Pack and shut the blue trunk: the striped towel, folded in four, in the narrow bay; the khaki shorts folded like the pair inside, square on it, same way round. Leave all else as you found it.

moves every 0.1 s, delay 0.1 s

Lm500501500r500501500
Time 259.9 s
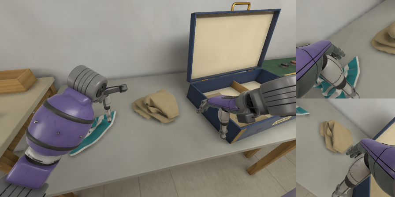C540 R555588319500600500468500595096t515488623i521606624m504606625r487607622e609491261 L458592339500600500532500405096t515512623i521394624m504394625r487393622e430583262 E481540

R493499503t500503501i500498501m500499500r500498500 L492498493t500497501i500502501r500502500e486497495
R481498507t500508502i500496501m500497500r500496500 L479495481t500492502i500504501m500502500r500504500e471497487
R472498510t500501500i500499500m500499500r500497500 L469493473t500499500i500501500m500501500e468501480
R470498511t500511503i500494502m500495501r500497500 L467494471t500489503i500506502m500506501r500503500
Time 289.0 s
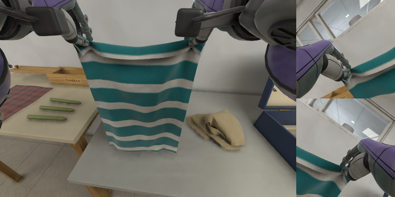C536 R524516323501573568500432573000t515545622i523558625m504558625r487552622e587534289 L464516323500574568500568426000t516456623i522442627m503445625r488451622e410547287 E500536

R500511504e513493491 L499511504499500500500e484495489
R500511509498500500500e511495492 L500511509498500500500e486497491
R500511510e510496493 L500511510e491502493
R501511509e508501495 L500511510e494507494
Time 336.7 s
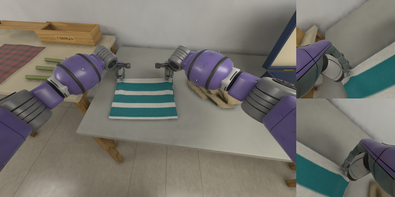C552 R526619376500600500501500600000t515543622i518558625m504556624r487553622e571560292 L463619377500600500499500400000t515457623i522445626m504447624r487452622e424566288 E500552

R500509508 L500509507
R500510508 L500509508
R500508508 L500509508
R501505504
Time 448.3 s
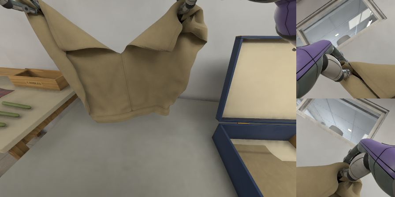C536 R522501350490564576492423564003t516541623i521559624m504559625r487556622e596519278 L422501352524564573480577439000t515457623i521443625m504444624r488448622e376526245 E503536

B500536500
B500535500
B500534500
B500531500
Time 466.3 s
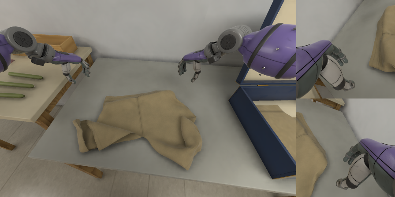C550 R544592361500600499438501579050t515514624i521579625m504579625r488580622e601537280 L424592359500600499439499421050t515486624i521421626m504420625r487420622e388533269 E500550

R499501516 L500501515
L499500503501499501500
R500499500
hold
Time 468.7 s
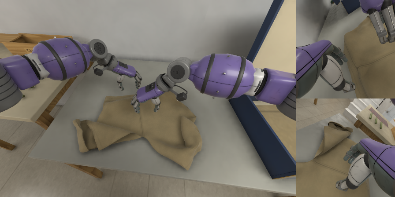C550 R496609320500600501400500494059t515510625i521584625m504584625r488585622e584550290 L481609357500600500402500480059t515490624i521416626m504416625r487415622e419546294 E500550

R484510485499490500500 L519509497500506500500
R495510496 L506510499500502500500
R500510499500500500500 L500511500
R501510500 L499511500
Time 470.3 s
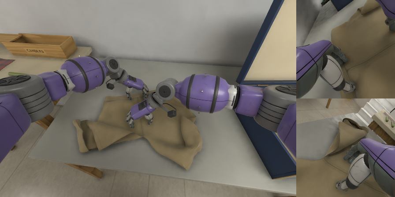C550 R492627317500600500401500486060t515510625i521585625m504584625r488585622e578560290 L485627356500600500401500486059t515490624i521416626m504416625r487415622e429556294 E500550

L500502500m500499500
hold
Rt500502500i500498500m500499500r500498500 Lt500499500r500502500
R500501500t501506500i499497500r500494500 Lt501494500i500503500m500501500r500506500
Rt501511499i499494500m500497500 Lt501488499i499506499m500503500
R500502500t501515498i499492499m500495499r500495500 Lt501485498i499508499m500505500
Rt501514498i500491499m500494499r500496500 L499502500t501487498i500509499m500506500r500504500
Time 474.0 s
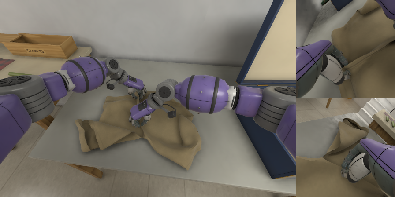C550 R492627317500600500401500486003t516542621i520558623m504563624r488559622e578560289 L485627356500600500401500486005t516459621i521441624m504438624r487440622e429556294 E500550

Rt500503499i500497500r500498500 Li500504499
Rt500504498i500496499m500496499r500498500 Lt500496499m500502500r500501500
Rr500498500
Rt500504499 Li499504499r500501500
Rr500499500 Lr500501500
Lt500495499m500502500
Rr500499500 Li500504499r500501500
Rm500497499 Li500505499r500501500
Ri500496499 Lt501494498r500502500
Li500506499m500502500
Rt501504499
Rr500499500 Lm500503499r500501500
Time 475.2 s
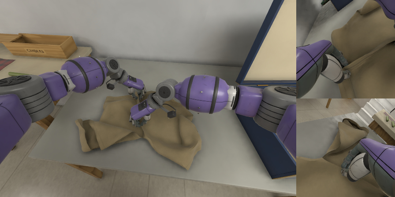C550 R492627317500600500401500486000t516543621i521556624m504559624r488556622e578560290 L485627356500600500401500486003t516459622i521443625m504440624r487444622e429556295 E500550

Rt501505499 Lt500493498i499506498r500501500
Ri500496499m500497500
Rr500499500 Lr500501500
Rt500505498i500495499r500498500 L500502500t501492497m500502500r500501500
Rt500506498m500497499 Li500507498
Ri500494498m500496499 L500501500
R501496500r500498499 L500496500m500503499r500501500
R502490500t501506498 L500490499
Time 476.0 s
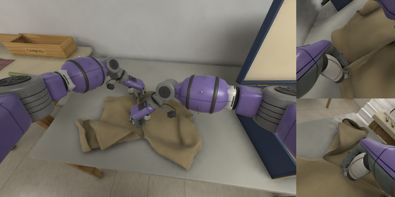C550 R492626316500600500401500486000t516545621i521554624m504557624r488554622e578560289 L486626356500600500401500486001t516459622i521443625m504442624r487446622e428555294 E500550

R502486499t501505498 L501486499
R501485498r500499500 L501485498t501491497
R500485498t501505498i499495499m500499500e504490502 L502485498
R501485499e504489502 L501486499
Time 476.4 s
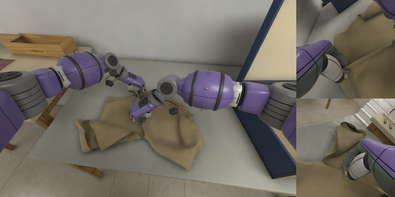C550 R492620316500600500401500486000t515546621i521555624m504555624r488553621e580556290 L486620355500600500401500486001t516459623i521443625m504443624r487446622e425552295 E500550

R502486499t500493503i500502501m500500501r500498500 L501486499r500501500
R501485499t500496503i500497501m500497501 L502485499i500508497
R501486498m500497501 L502486499e496489502
R501486498t500502501i500495500m500496500 L501486499
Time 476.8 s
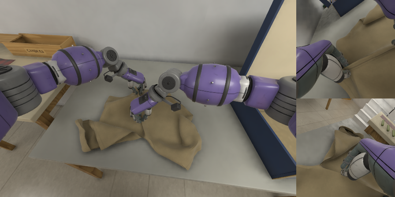C550 R493614315500600500401500486000t514541624i521554626m504553625r488551621e582553290 L487614355500600500401500486001t516459623i522443625m504443624r487447622e423548295 E500550

R501486499t501504499i500497499m500499500 L501485499
R501485499t502511497i500493498m500497499 L501485499t500491497
R502486499t502515494i499491496m501496498 L501486499
R501487499 L502487499
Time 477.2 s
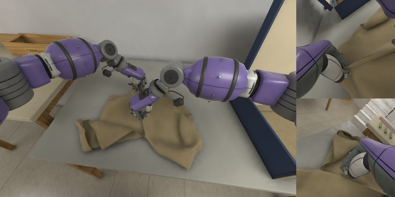C550 R494608315500600500401500486000t515543624i521552626m504551625r488551621e583550290 L487608354500600500401500486000t516459623i522443625m504443624r487447622e422545295 E500550

R500492499t502513495 L501491499
R500497500
hold
hold
hold
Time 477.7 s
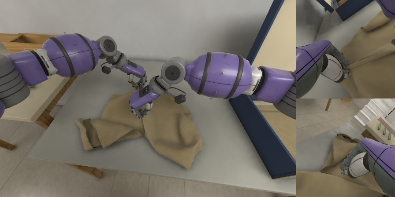C550 R494605315500600500401500486000t514545624i521552626m505551625r488551621e584549290 L487605354500600500401500486000t516459623i522443625m504443624r487447622e421543295 E500550

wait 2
R502499495t502510496i500492497m500498499r500502500 L501498495
R503497491t501497500i500504500m499508501r499510501 L501495489
R504496489t501479502i500519501m499522501r500520501e507494497 L501494487
R504496489t500469501i501524500m500528502r500523500 L501494487
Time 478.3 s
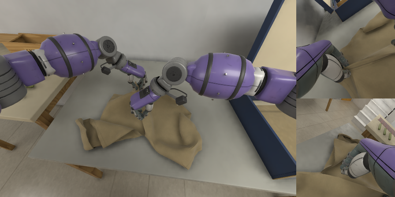C550 R494605313500600500401500486000t515544624i521553626m504552625r487554622e585548290 L488604352500600500401500486000t516459623i522443625m504443624r487447622e419543294 E500550

R504496489t500474501i500518500m500518500 L501494487
R504497489t500486499i500512499m500510499r500510499 L501494486m500502500
R504496489r500506500 L501494487
R504496489 L501494487
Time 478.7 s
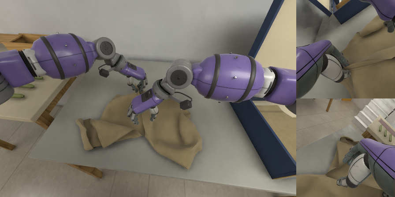C550 R496603308500600500401500486046t515516625i521576626m504577626r487576622e588547288 L488602346500600500401500486000t516459623i522443625m504443624r487447622e415541292 E500550

R504496490 L501495487e492492497
R503496490 L501495487t500490497m500502499r500501500
R504496489 L501493487
R504497490 L501494487
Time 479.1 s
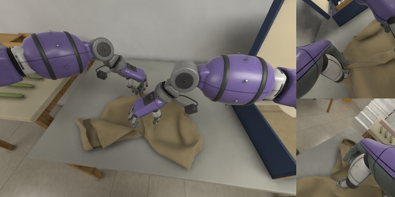C550 R498601303500600500401500486050t515514624i521579625m504579625r487580622e591546287 L488599340500600500401500485000t516459623i522443625m504444625r487447622e411538290 E500550

R502499494 L500497492i499509497m501503499
hold
R500500500
Lt501490496r500501500
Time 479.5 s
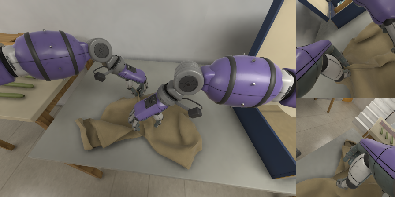C550 R499600300500600500401500486050t515514624i521579625m504579625r487580622e593546286 L488598336500600500401500485000t516458623i522443625m504444625r487448622e409537289 E500550

hold
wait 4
R500500501 L500499501
R498502505t500499500 L500499506
R495504510i500501500m500501500r500501500 L499500511
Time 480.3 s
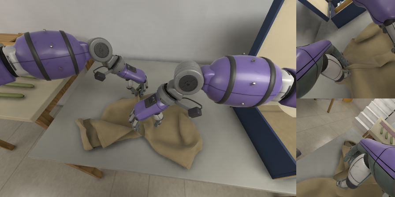C550 R499600301500600500401500486050t515514624i521579625m504579625r487580622e593545286 L488598337500600500401500486000t516458623i522443625m504444625r487449622e409537289 E500550

R494505513e492500505 L499500513
R495505513t500499500m500502500r500502500e492499505 L498500513
R495504513t500499500i500501500m500501500r500501500 L498500514
R495504512t500498500i500501500m500501500r500501500 L499500513
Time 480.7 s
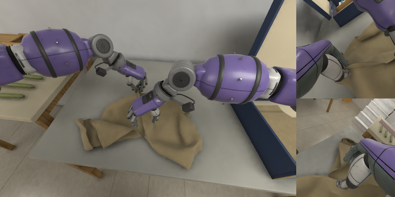C550 R496603306500600500401500486052t515513624i521580625m504581625r487581622e589546288 L488598343500600500401500486000t516458623i522443625m504444625r487449622e412538291 E500550

R495504513 L499499514
R494505513i500502500m500501500r500501500 L499500514
R495505512t500499500 L498500514
R495505511 L499500513
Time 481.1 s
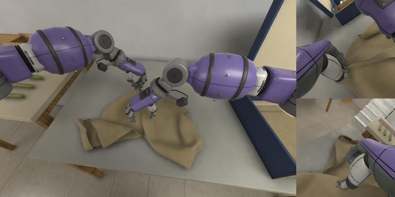C550 R494605312500600500401500486055t515512624i521582625m504582625r487582622e585548290 L487598349500600500401500486000t516458623i522443625m504444625r487449622e415539293 E500550

R497508507 L499500508
R499511503 L500501503
R500513501 L500501500
R500514500 L500501499
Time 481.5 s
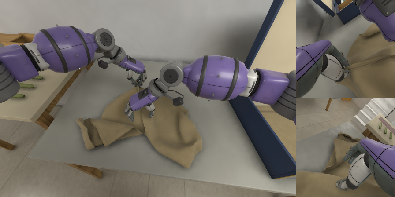C550 R493609315500600500401500486056t515511624i521583625m504582625r487582622e583551291 L487598352500600500401500486000t516458623i522443625m504444625r487449622e418540294 E500550

R500514500 L500502500
R500514500 L500502500
R500514500 L500501500
R500513500 L500501500
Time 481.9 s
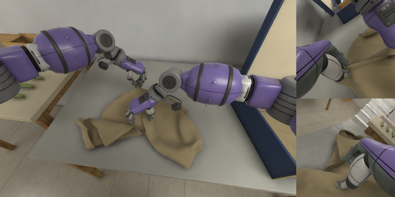C550 R493615315500600500401500486056t515511624i521583625m504582625r487582622e582553290 L487599352500600500401500486000t516458623i522443625m504444625r487449622e418540294 E500550

R500513500e498503500 L500502500
R500513501
R499513501 L500501500
R499514500 L500501500
